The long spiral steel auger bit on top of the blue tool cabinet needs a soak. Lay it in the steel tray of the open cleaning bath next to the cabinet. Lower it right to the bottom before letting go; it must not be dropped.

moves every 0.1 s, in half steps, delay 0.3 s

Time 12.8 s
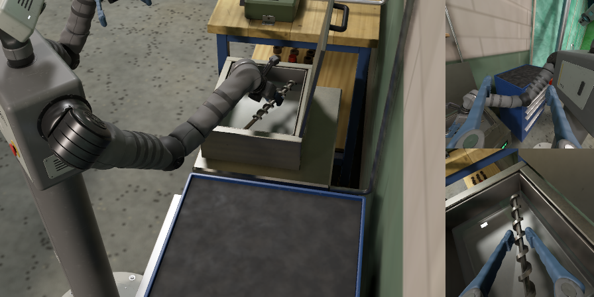C544 R528804622538577551580500440026e446775533 L421701599548508412413517454124e351770647

R498548499
R498540499
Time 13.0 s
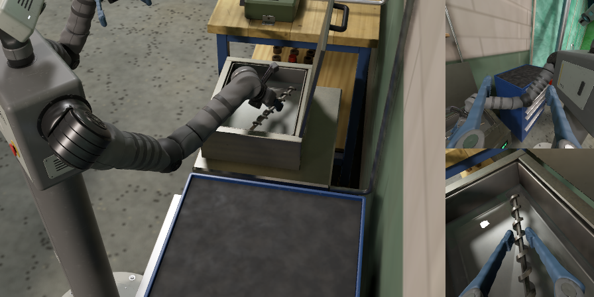C544 R528811622538577551580500440026e444777532 L421701599548508412413517454124e351770647

R500532500
R500522500
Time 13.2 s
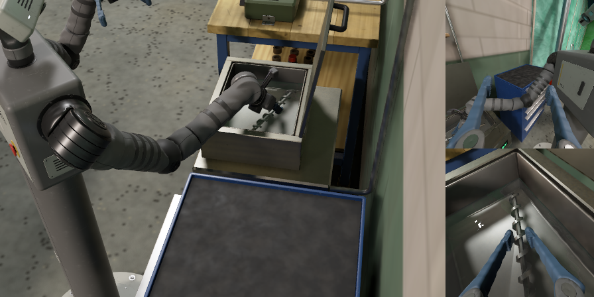C544 R528814622538577551580500440026e443777532 L421701599548508412413517454124e351770647

hold
hold
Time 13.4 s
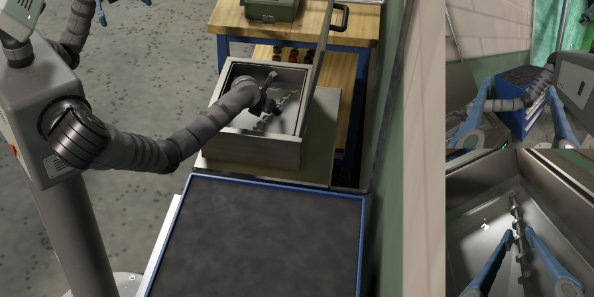C544 R528818622538577551580500440026e443777532 L421701599548508412413517454124e351770647

hold
R501508498499500502524
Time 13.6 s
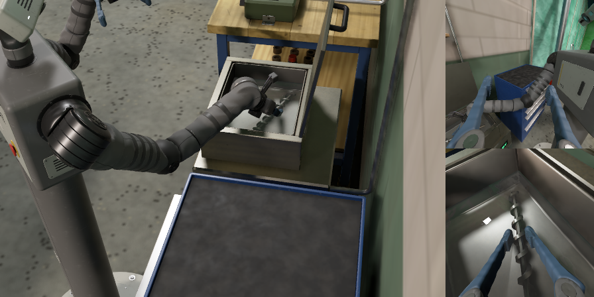C544 R528818623539577551580500440026e443777532 L421701599548508412413517454124e351770647

R501506498499500502530
hold
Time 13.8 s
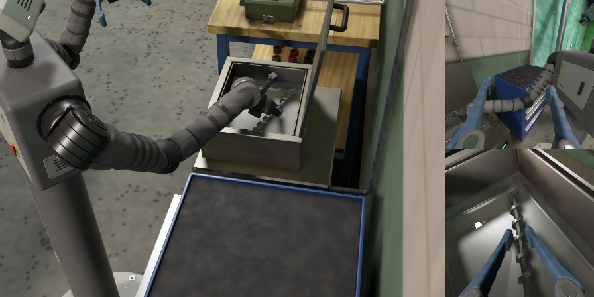C544 R528818623539577551580500440026e443777532 L421701599548508412413517454124e351770647

hold
hold
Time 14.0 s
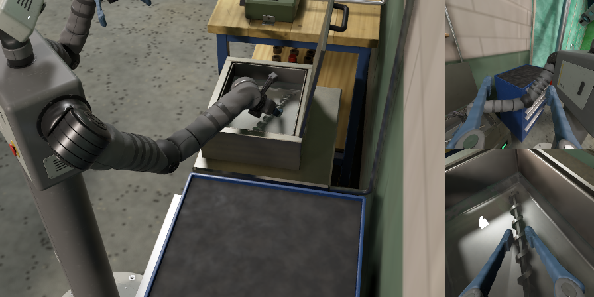C544 R528818623538577551580500440026e443777532 L421701599548508412413517454124e351770647

R500500500
hold
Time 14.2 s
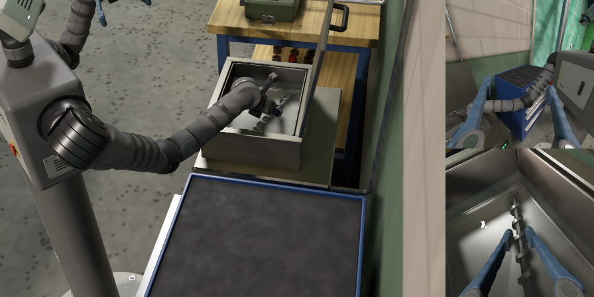C544 R528819622538577551580500440029e443777532 L421701599548508412413517454124e351770647

R500498500
R500486500
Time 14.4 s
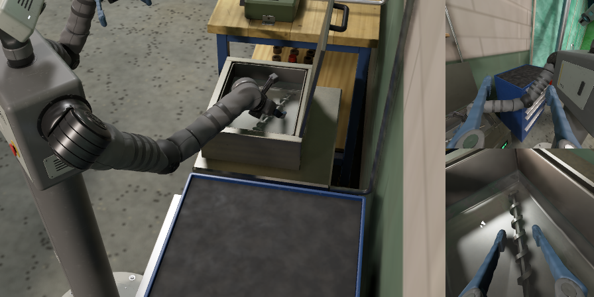C544 R528819622538577551580500440057e443777532 L421701599548508412413517454124e351770647

R498468499
R499440498
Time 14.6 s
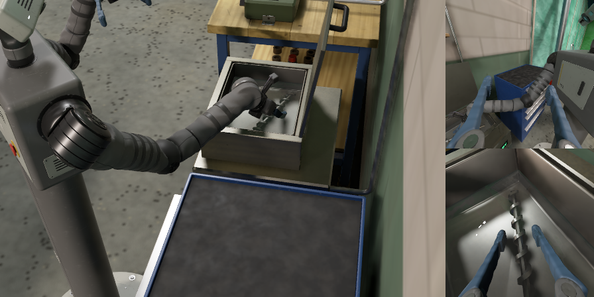C544 R528819622538577551580500440057e443777532 L421701599548508412413517454124e351770647

R497414495
R494392492e521490498
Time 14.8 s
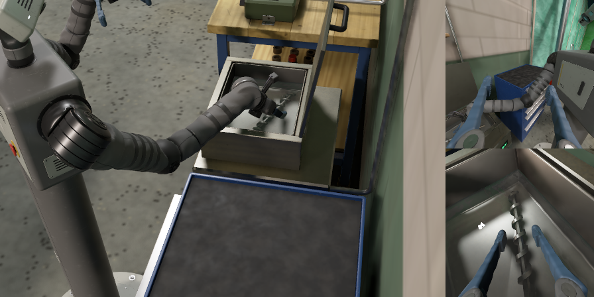C544 R528818622538577551580500440057e443777532 L421701599548508412413517454124e351770647

R491378489
R489372487
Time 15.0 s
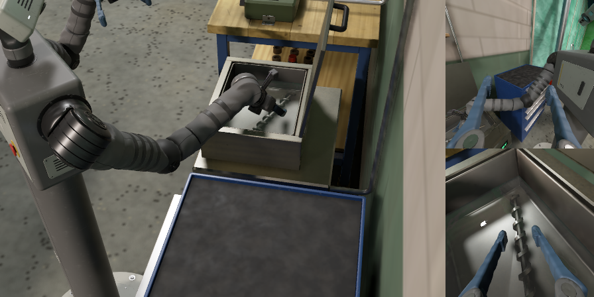C544 R528813622538577551580500440057e443777532 L421701599548508412413517454124e351770647

R488370482
R484376481
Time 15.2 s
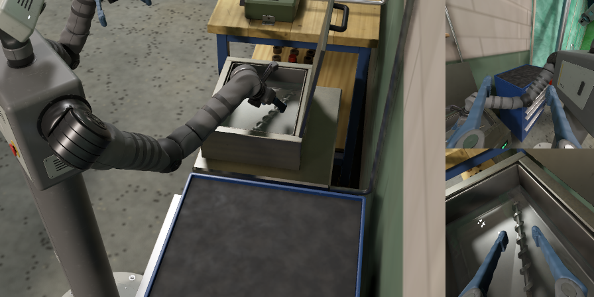C544 R527804621538577551580500440057e444776532 L421701599548508412413517454124e351770647

R485386479
R486408484
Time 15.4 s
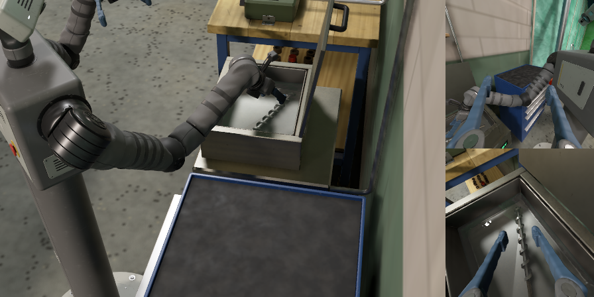C544 R526792620538577551580500440057e448775532 L421701599548508412413517454124e351770647

R491432487
R494460492
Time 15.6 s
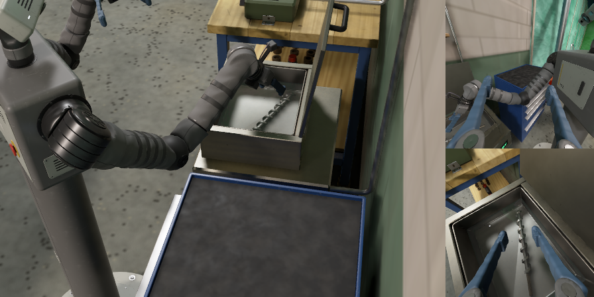C544 R525784619538577551580500440057e449774532 L421701599548508412413517454124e351770647

hold
hold
